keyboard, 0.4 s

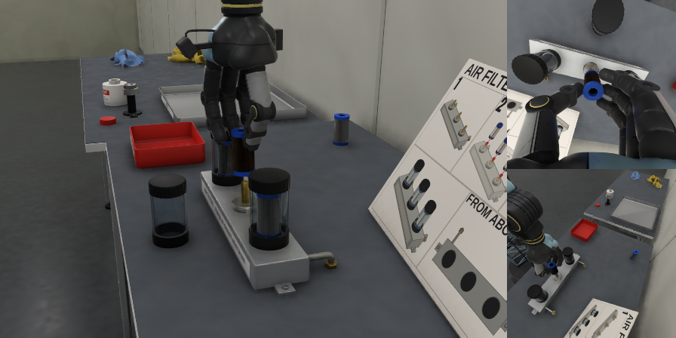R -15 257 831, 1 100 0, -47 0 88, 30, tips 0 -25 175, 30 21 176, 0 28 179, -30 21 177. Camera 425, 0 36 93, 100 0 0

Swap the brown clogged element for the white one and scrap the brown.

> a52 r27 w53 q6 x15 thumb 0 -4 1 index 0 1 1 middle 0 3 1
